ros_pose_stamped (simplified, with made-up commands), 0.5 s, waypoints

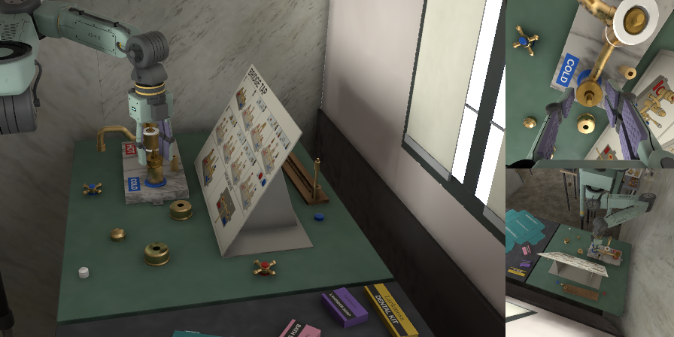R 508 107 859, 0 0 -100, 91 41 0, 47. Base. Camera 427 -1116 1456, 22 86 -46, 97 -24 2
pose: {position: {x: 0.5082, y: 0.1065, z: 0.8586}, orientation: {x: -0.542, y: -0.841, z: -0.002, w: 0.000}}
gripper: {position: 0.0469}
base: {forward: 0.0000, left: 0.0000, turn_left: 0.000}

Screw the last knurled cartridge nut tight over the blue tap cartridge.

pose: {position: {x: 0.5079, y: 0.1065, z: 0.8583}, orientation: {x: -0.035, y: -0.999, z: 0.000, w: 0.001}}
base: {forward: -0.0001, left: 0.0000, turn_left: 0.000}
